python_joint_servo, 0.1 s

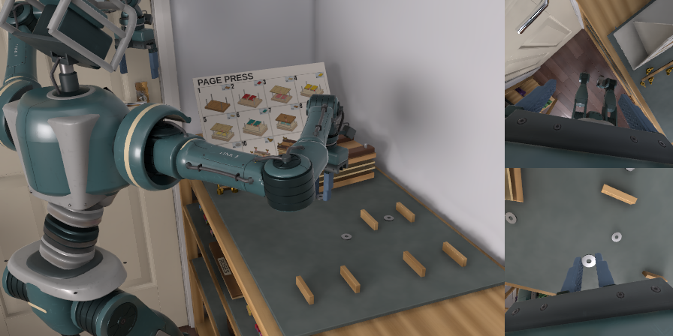R joints 84 98 -77 116 94 -96 26, 313 -463 106, -1 0 -100, -13 -99 0, 23. L joints 138 37 -106 100 -51 98 -120, 389 150 310, 0 0 -100, 0 -100 0, 110. Torso joints 370. Base. Camera -705 -947 708, 75 50 -43, 54 -84 -4
right.servo_j([1.471, 1.713, -1.348, 2.028, 1.645, -1.683, 0.455])
right.gripper.move(0.023)
left.servo_j([2.410, 0.640, -1.854, 1.739, -0.884, 1.707, -2.091])
left.gripper.move(0.110)
torso.move(0.370)
base.move(0.000, 0.000, 0.000)

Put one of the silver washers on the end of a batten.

right.servo_j([1.477, 1.539, -1.304, 1.954, 1.636, -1.730, 0.390])
right.gripper.move(0.017)
